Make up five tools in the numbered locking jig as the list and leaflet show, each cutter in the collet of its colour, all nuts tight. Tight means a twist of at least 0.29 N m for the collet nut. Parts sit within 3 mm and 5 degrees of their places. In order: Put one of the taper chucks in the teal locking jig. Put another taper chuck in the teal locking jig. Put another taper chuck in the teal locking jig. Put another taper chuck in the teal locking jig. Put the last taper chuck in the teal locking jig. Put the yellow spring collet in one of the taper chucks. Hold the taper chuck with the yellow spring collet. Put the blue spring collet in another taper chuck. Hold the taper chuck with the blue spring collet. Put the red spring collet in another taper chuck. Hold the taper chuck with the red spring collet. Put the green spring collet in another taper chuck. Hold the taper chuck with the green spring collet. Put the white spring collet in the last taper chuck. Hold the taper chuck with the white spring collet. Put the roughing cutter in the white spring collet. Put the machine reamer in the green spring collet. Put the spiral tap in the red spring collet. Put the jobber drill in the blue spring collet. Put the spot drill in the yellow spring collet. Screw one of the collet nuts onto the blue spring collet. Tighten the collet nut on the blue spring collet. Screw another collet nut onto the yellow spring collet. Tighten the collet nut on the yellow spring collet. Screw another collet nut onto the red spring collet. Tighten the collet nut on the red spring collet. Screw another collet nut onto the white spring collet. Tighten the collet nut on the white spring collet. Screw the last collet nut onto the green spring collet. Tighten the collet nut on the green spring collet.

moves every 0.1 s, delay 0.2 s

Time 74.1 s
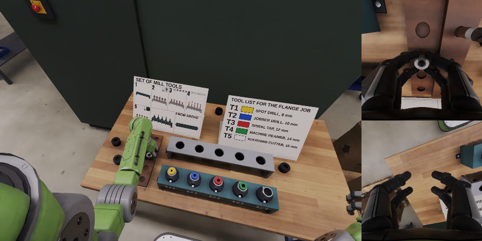C552 R648661279500600500413500549040t519472647i518528647m482528646r482472646e580616246 L457710356500600500402499522010t518513647i518487647m482488647r482512647e453634280

L499498500t500491496i500511495m500512495r500488495
L502490499
L507480496t500495498i500508497m500508497r500493497
L519472491
L532468486t500494498r500492497
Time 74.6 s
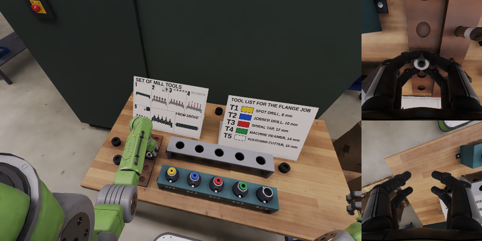C552 R648661279500600500413500549040t519472647i518528647m482528646r482472646e580616246 L458707356500600500402499522005t519510645i518489645m482490645r482510645e454634280

L542469483t500493497i500509496m500510496r500490496
L547473481t499492497i500511496m500511495r500489495
L550478479i500512495m500512495r500488495
L550481479
L552482479
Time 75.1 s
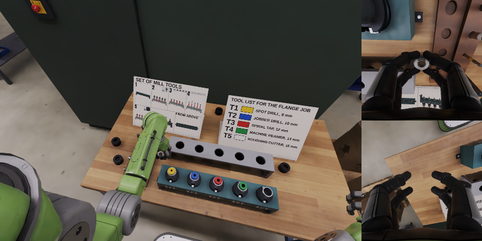C552 R648661279500600500413500549040t519472647i518528647m482528646r482472646e580616246 L476693349499600501402499522004t519509646i518489645m482490645r482510645e457631274

L552483479
L552484479
L552483478
L552483478
L551484478
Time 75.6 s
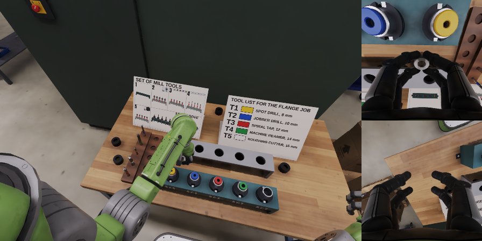C552 R648661279500600500413500549040t519472647i518528647m482528646r482472646e580616246 L503685338499600501402499522004t519509646i518490645m482490645r482510645e463627272

L552483479
L552483479
L551483479
L551484479
L551485479
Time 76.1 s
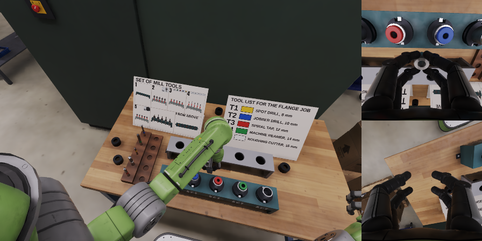C552 R648661279500600500413500549040t519472647i518528647m482528646r482472646e580616246 L529677327499600501402499522003t519509646i518490645m482490645r482510645e473621274

L551486478
L552488477
L552490477
L551492476
L551495476
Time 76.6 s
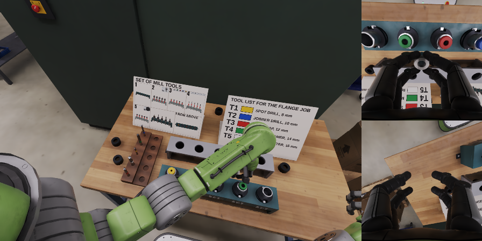C552 R648661279500600500413500549040t519472647i518528647m482528646r482472646e580616246 L556670316499600500402499522003t519509646i518490645m482490645r482510645e489613276

L550499476
L546501478
L536502482
L524502487
L510501493
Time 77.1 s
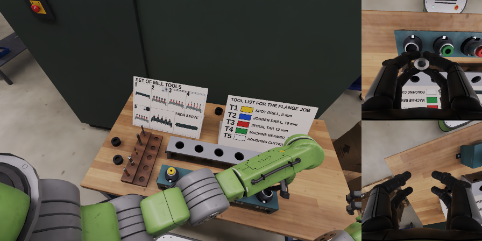C552 R647661279500600500413500549040t519472647i518528647m482528646r482472646e579616246 L581670305498600500402498522003t519509646i518490645m482490645r482510645e508604276

hold
L498499500
hold
hold
L498505498i501511496m501512495r501489495
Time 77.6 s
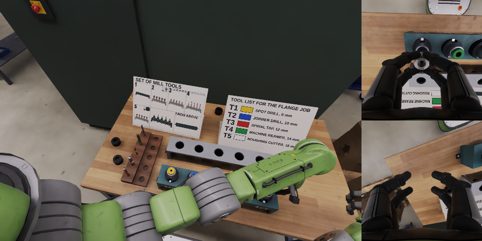C552 R647661279500600500413500549040t519472647i518528647m482528646r482472646e579616246 L586670302499600500402499522003t519509646i518490645m482490645r482510645e514601276

L497512497500499499500
L496519497
L497520498
L498518499i501510495m501511495r501489495
L499513499t499494497i501508496m501509496r501491496
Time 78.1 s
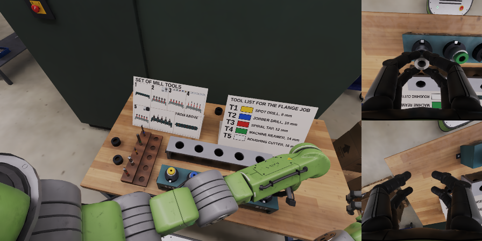C552 R647661279500600500413500549040t519472647i518528647m482528646r482472646e579616246 L586676302500600500402500521003t519509646i518490645m482490645r482510645e513604275

L499507499t500498499i500503499m500503499r500497499
Lt500501500i500499500m500499500r500501500
Lt500501500i500499500m500499500r500501500
Lt500502500i500498500m500498500r500502500
Lt500503500i500498500m500498500r500502500
